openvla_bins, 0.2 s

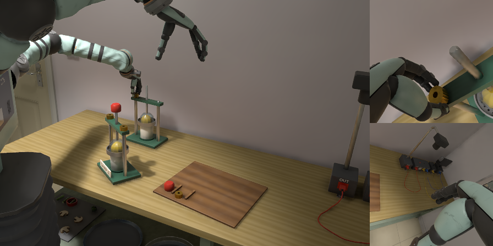R -11 -155 789, -4 92 39, 98 -4 18, 81, tips 13 -10 103, 18 89 104, 3 90 105. L -228 -136 1581, -4 92 38, -31 35 -88, 30, tips 13 -18 105, 20 -60 105, 5 -60 105. Base. Camera 723, 4 -92 -39

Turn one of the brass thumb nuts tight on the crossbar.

128 128 128 128 128 128 255 128 128 128 128 128 128 128 128 128 128 128 128 131 50 95 97 127 128 128 128 128 128 128 128 128 128 128 128
